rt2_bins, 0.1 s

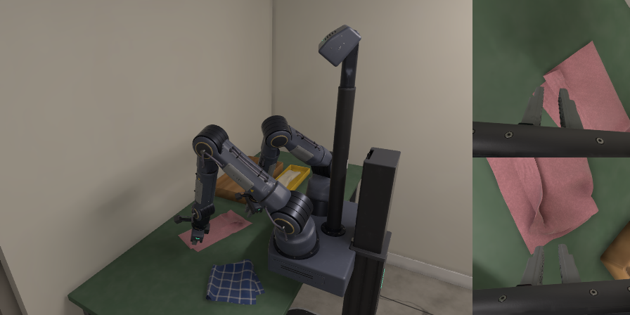R 388 -97 60, 40 -18 -90, 72 -54 43, 19. L 492 181 60, 41 -19 -89, 45 -81 38, 19. Base. Camera -254 1048 922, 48 -78 -40, -86 -51 -4

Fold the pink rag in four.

0 142 129 131 125 141 146 211 124 121 131 134 133 118 210 128 128 128
